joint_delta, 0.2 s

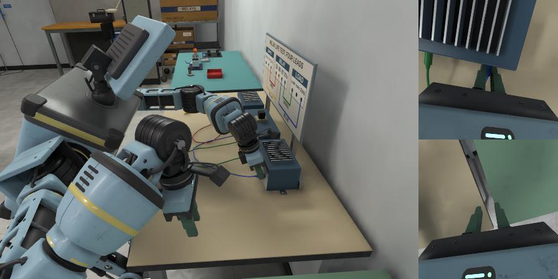R joints 144 76 -78 118 104 -110 51, 411 -391 1053, 17 -2 -99, -11 -99 0, 28. L joints 125 -4 -89 61 74 -84 67, 633 -66 900, 34 1 -94, 1 -100 0, 11. Torso joints 335. Base. Camera 442 -736 1467, 2 85 -53, 100 -4 -3

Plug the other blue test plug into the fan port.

L498501502500503500499517 B500500500
